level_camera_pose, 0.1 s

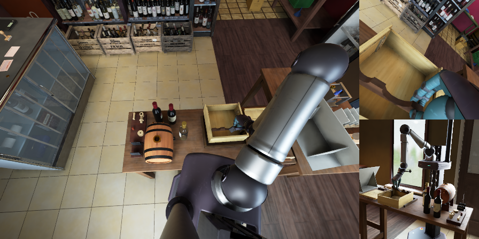R 345 820 349, 6 100 -2, -3 3 100, 7, tips 16 35 125, 24 56 126, 6 57 125, -11 43 56, -22 42 51. Base. Camera 940, 0 90 44, 100 0 0
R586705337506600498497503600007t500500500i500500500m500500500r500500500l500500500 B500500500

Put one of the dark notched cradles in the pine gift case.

R586707337502600497497503600000t502511497i499493498m500497498
